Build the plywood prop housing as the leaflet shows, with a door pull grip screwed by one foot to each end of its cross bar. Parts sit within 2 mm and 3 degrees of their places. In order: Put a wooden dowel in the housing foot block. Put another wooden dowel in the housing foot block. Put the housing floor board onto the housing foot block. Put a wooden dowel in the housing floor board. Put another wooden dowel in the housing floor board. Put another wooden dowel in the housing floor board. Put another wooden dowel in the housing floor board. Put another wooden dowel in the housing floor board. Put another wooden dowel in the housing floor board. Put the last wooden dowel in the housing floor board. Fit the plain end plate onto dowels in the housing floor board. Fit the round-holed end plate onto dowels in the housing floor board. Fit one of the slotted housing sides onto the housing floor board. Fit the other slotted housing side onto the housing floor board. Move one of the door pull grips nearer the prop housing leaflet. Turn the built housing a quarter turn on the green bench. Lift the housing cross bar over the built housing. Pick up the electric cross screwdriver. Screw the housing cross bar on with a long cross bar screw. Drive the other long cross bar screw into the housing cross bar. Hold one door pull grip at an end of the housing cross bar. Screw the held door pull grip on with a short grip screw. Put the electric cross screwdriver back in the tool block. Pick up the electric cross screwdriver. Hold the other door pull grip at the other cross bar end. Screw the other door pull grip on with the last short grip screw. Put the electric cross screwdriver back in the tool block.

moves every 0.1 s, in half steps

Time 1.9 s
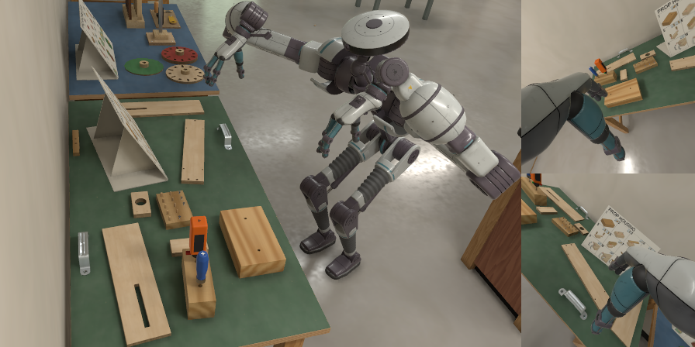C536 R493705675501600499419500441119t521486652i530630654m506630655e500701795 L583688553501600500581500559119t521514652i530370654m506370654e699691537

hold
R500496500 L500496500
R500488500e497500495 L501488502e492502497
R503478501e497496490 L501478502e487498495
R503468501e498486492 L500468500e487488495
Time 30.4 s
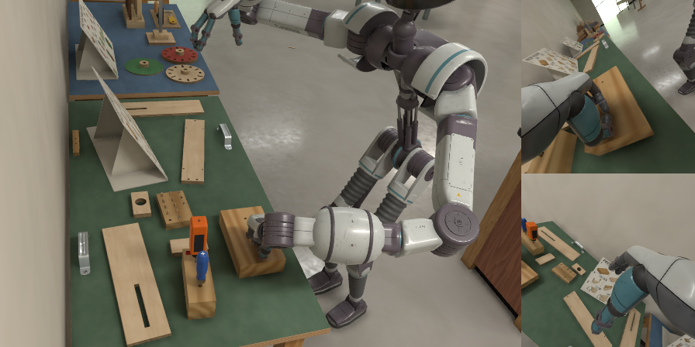C536 R486647615501600499414500448119t521486652i530630654m506630655e507652728 L529755502497600509535510407000t523455633i528433632m509445580e647697475

L503446496501498502500t500499499i500501499
L501430502501488502500t500502500i500499499m500500501
L496434506500478500500t501505501i499493503m500501506
L490456511497470499500i499492504m500501509
L480476514497464499500i499493504m500501509e523484491
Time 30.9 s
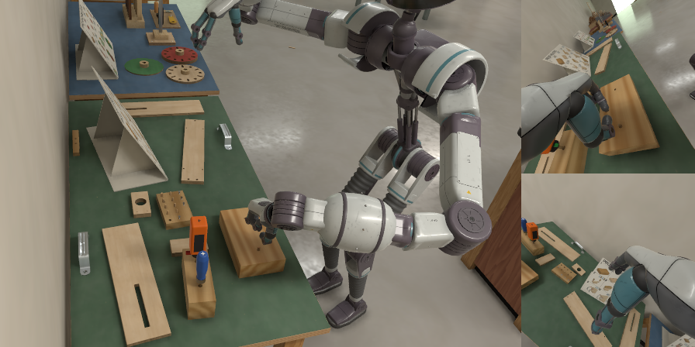C536 R486646615501600499414500448119t521486652i530630654m506630655e507651728 L528740503495600507551508414002t524459633i527427633m509446587e651691472

L472494520498460501500i499496503m500500507e515492495
L466498525498460501500e508496498
L460506532496460502500
L456506537496460502500
L450512539496460502500i500499500
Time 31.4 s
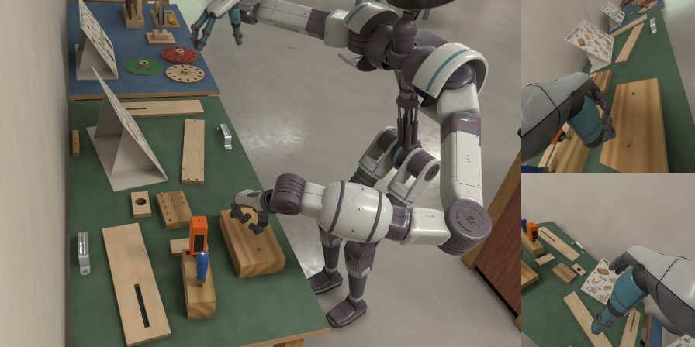C536 R486646615501600499414500448119t521486652i530630654m506630655e507651728 L518741511494600503578506437004t524460634i527424635m509446592e651690472

L447514541497460504500
L442514546497460504500
L440514546496460502500m500500501
L437512548495462503500
L435514549495460503500
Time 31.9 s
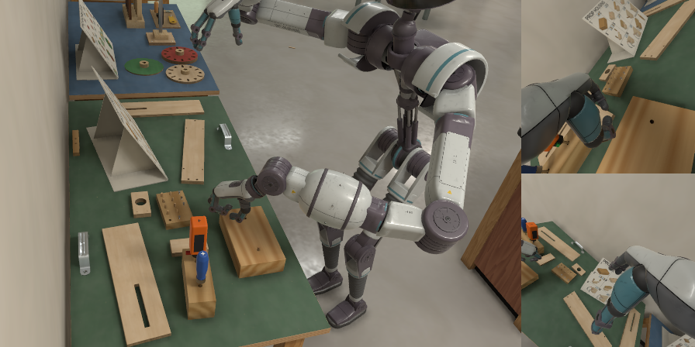C536 R486646615501600499414500448119t521486652i530630654m506630655e507651728 L504743521493600498593506465005t524460634i527424635m509446593e640695477

L436514551496460500500
L434512552496460500500
L434510552495460503500e421530547
L435510554495460503500
L434506552494460501500
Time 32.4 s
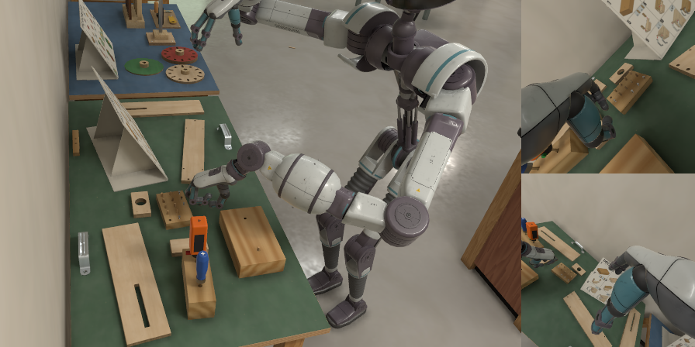C536 R486646615501600499414500448119t521486652i530630654m506630655e507651728 L486746535495600493600505503005t524460634i527423635m509446593e621704488

L432504553494460501500
L434504552494460501500
L436504551494460501500
L437500548494460501500e413504577
L438500547494460501500e414498579
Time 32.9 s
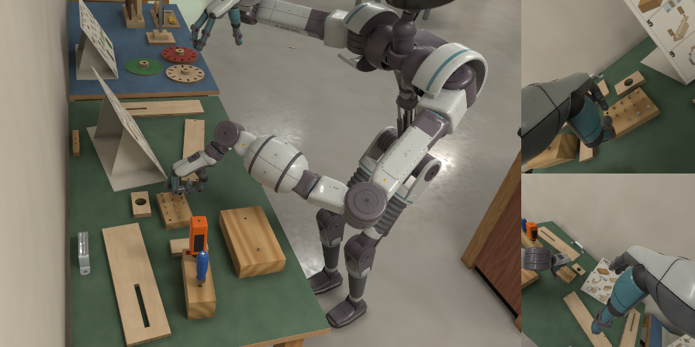C536 R486646615501600499414500448119t521486652i530630654m506630655e507651728 L469746547498599489593506537005t524460634i527423635m509446593e599708506

L443500543494460501500e417494582
L447504543493460499500
L450502539494460501500
L454504538494460501500
L459508531496460500500
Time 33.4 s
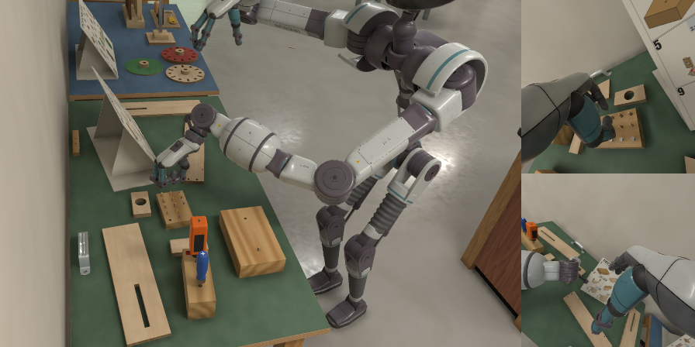C536 R486646615501600499414500448119t521486652i530630654m506630655e507651728 L456746557502599486574508567005t524460634i527423635m509446593e580707528

L465510528496460500500e441478581
L475518521493462499500e447464565
L481524516493464499500e450454553
L488532508496470500500e463462538
L495538503498480501500e478476524
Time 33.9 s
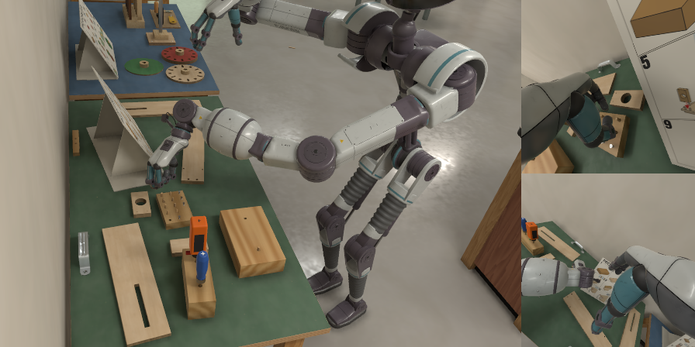C536 R486646615501600499414500448119t521486652i530630654m506630655e507651728 L451753561507598484550510586005t524460634i527423635m509446593e567698544

L499534498e489486510
L500522500500498500500e495490503
L503516501e496492497
L500510500500500500500e496492495
L499502498e497492495
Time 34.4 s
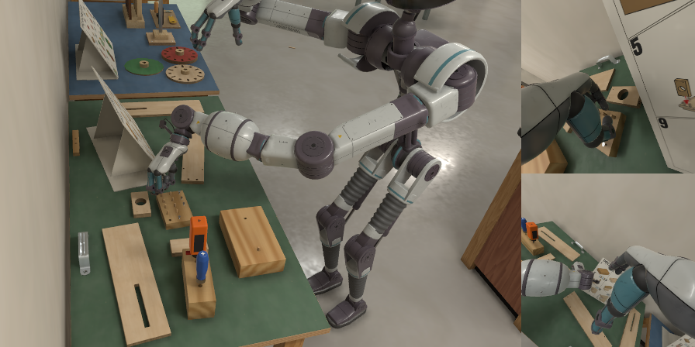C536 R486646615501600499414500448119t521486652i530630654m506630655e507651728 L451757560508598484548510587005t524460634i527423635m509446593e565695544

hold
hold
hold
L498512501e497494499
L498524501e495488498
L500526500e495488498
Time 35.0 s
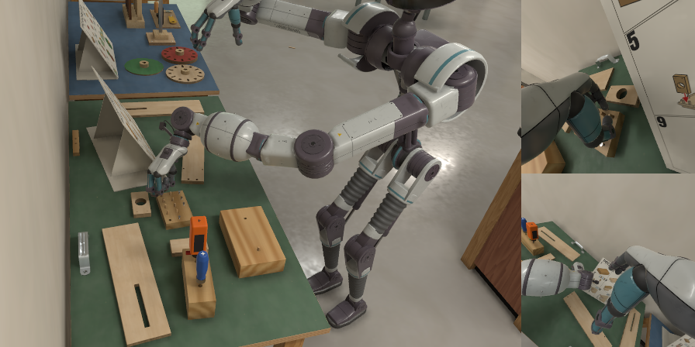C536 R486646615501600499414500448119t521486652i530630654m506630655e507651728 L451760560508598484548510587005t524460634i527423635m509446593e564694544

L500518500e497490499
L499510498e497490499
L500506500e496488497
hold
L500502500
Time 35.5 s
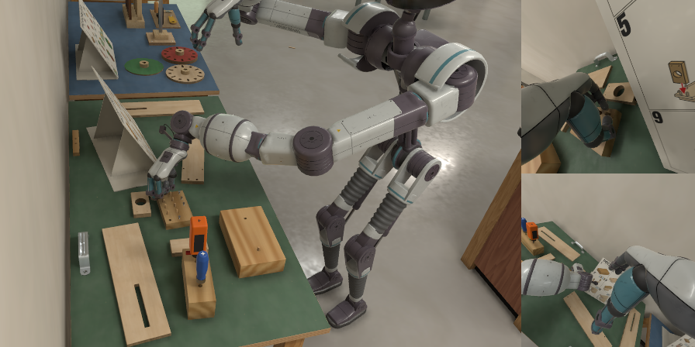C536 R486646615501600499414500448119t521486652i530630654m506630655e507651728 L451763560508598484548510587004t524460633i527423635m509446593e563691544

hold
Lt500497500i500503500
Lt500495500i500505500
hold
Lt500496500i501505500
Lt500497500i501505500
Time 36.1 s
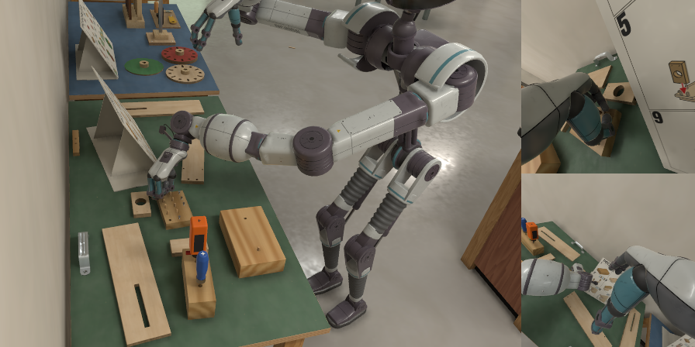C536 R486646615501600499414500448119t521486652i530630654m506630655e507651728 L451763560508598484548510587000t524455633i527428635m509446593e563691544

Lt500501500i500502500
Lt500500499i500501499m500500499
Lt500498498i500502498m500500497
Lt501495497i501504497m500501496
Lm500500496
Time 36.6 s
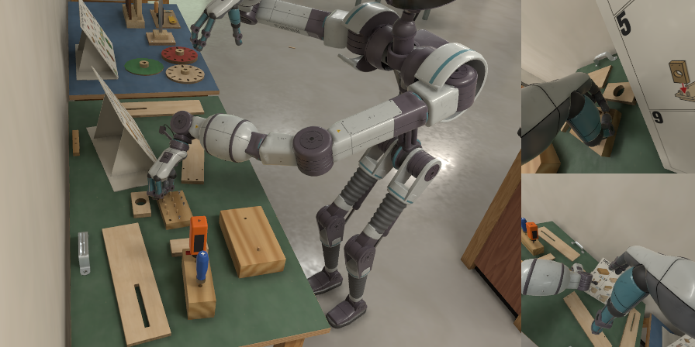C536 R486646615501600499414500448119t521486652i530630654m506630655e507651728 L451763560508598484548510587000t524455633i527430635m509446591e563691544

Lt501495498i501504498m500500496
Lm500500496
Lm500500496
Lm500500496
Lm500500496
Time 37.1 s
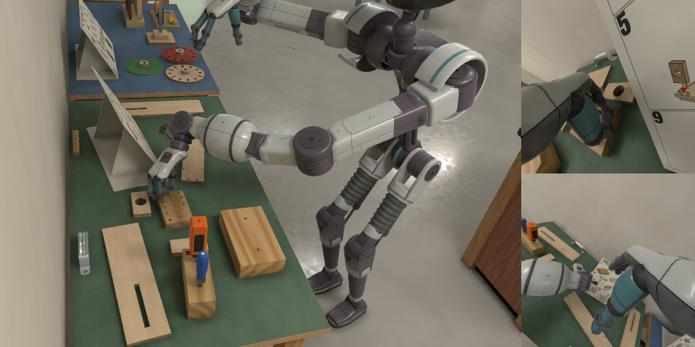C536 R486646615501600499414500448119t521486652i530630654m506630655e507651728 L451763560508598484548510587000t524454632i528431634m509446584e563691544

hold
Lm500500497
L500492500
L500480500m500499498
L500468500
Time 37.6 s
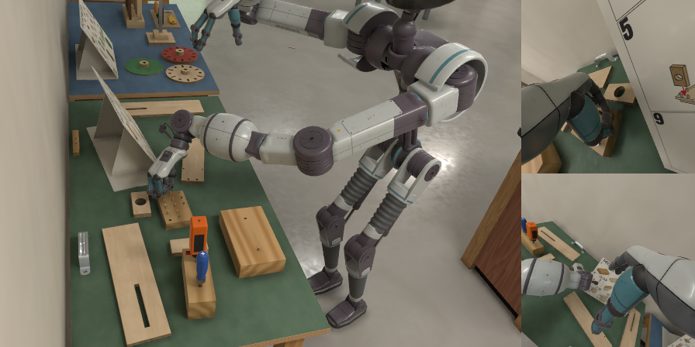C536 R486646615501600499414500448119t521486652i530630654m506630655e507651728 L451761560508598484548510587000t524454632i528431634m509446580e563691543

L500460500
L505450497500504500500m500499499
L515438495500514500500e512474446
L537442484500524500500e531478412
L566460475501532497500e556490386
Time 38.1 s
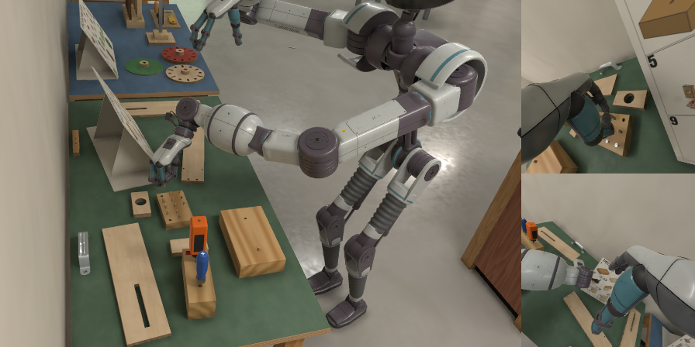C536 R486646615501600499414500448119t521486652i530630654m506630655e507651728 L453749560506598483554511584000t524454632i528431634m509445579e566686532

L591480463503534496500e577500374
L603492460503532496500e587502376
L604494459503530496500e591500385
L605496461503528496500e594498395
L604488459501528497500e596490400
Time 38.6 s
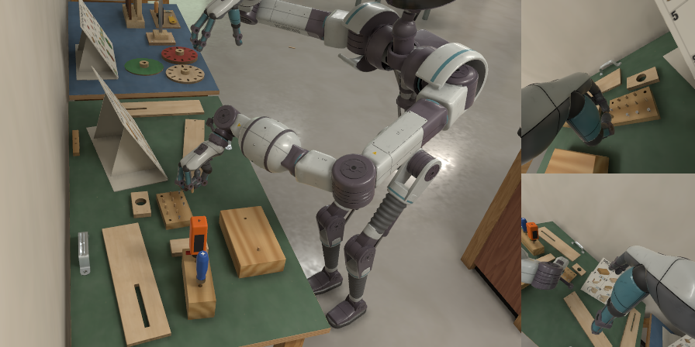C536 R486646615501600499414500448119t521486652i530630654m506630655e507651729 L479744550501598483577510563000t524454632i528431634m509444579e588686502

L605486461503526496500e598486409
L605484461503526496500e602482416
L603478461503528496500e606476420
L603480461503530496500e613472426
L601482460503532496500e617470430
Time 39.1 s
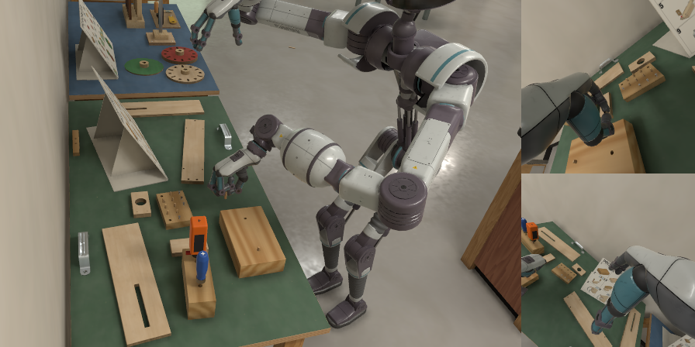C536 R486646615501600499414500448119t521486652i530630654m506630655e507651728 L506739540498599483590509542000t524454632i528431634m509444579e615681480

L587494465501534497500e613472444
L568520474503534496500
L541540483503526496500
L518558491503514496500
L504554498
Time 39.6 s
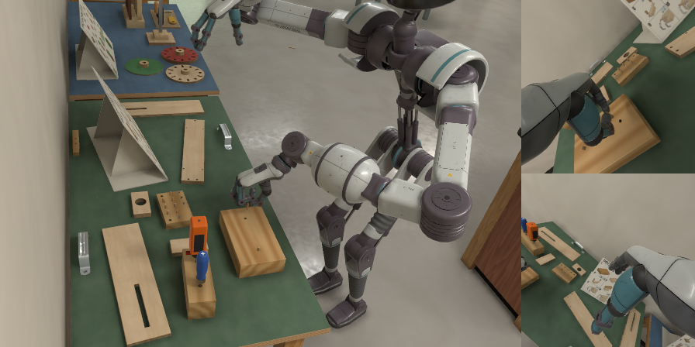C536 R486646615501600499414500448119t521486652i530630654m506630655e507651729 L521744534496599485598507520000t524454632i528431634m509444579e635679471

L498538501
L498520501
L500510500e498500501
L502506499e497496499
hold
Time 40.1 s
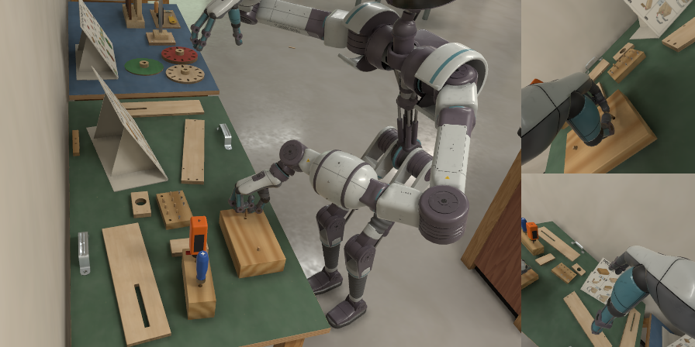C536 R486646615501600499414500448119t521486652i530630654m506630655e507651728 L520750534496599485598507520000t524454632i528431634m509444579e635681472

hold
hold
hold
hold
L499502498
L496506497
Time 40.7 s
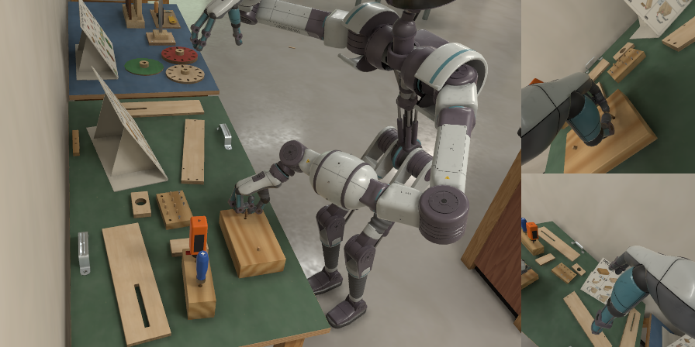C536 R486646615501600499414500448119t521486652i530630654m506630655e507651728 L520751534496599485598507520000t524454632i528431634m509444579e635681472

L497508499
L500506500
L500506500498500501500
L500506500
L500508500
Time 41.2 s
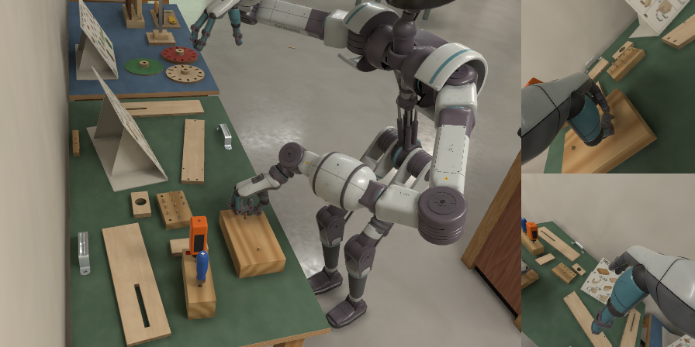C536 R486646615501600499414500448119t521486652i530630654m506630655e507651728 L520752534496599485598507519000t524454632i528431634m509444579e635682472

L499506498
L500504500
hold
hold
L499506498
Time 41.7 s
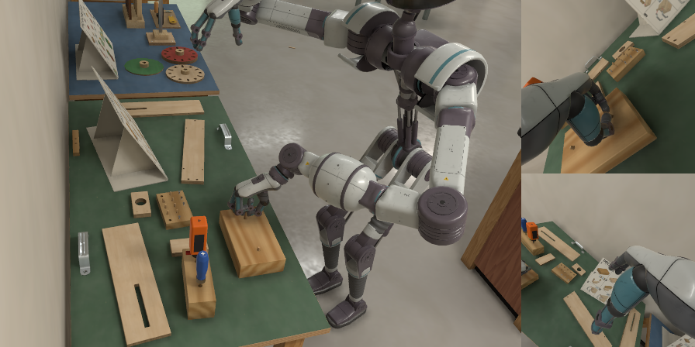C536 R486646615501600499414500448119t521486652i530630654m506630655e507651728 L520753534496599485598507519000t524454632i528431634m509444579e635682472

L499510498
L499512498
L497512499
L497512499502500499500t502496499i500503500
L499512498
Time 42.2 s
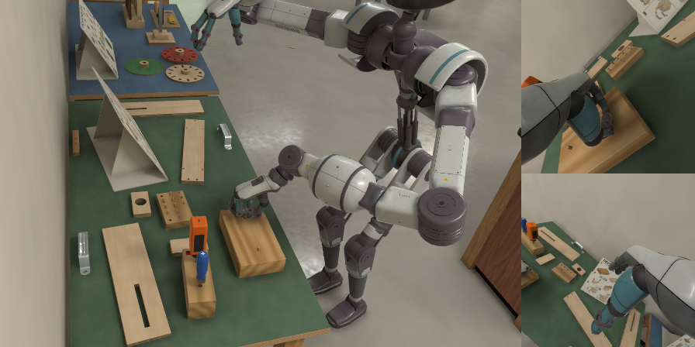C536 R486646615501600499414500448119t521486652i530630654m506630655e507651728 L520755534496599485598507519000t524454632i528431634m509444579e636683473

hold
L499506498
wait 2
L499500498
L499494498
hold
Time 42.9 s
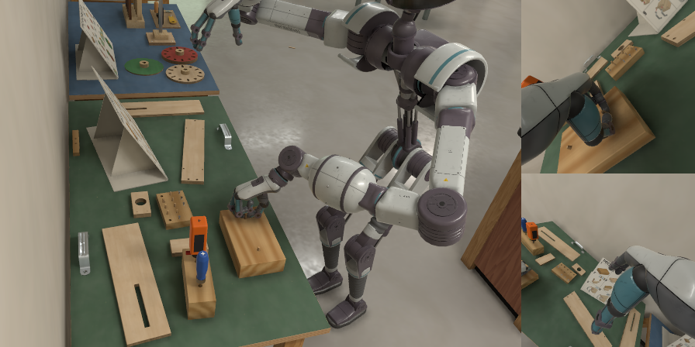C536 R486646615501600499414500448119t521486652i530630654m506630655e507651728 L520755534496599485598507519000t525454632i527431635m509444579e636683473

Lt501495498i501505498
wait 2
Lt500497499i500502499
L500500500t499500500i500499500
Lt500501500
Li500499500
L500494500508500503500t500501500i500499500
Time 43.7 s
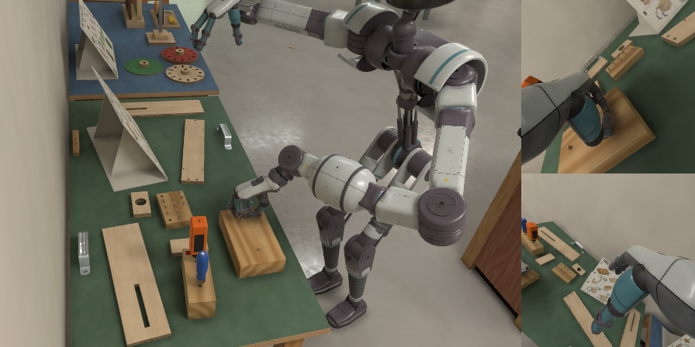C536 R486646615501600499414500448119t521486652i530630654m506630655e507651728 L520754534496599485598507520000t525456633i527430636m509444579e636683473

L502486499514502506500t500501500i500499500
L504482498518502509500t500503499i499497499
L504484498518502509500t500504499e532490489
L502492499t500502500i500497500m500501503
Li500498500m500501507
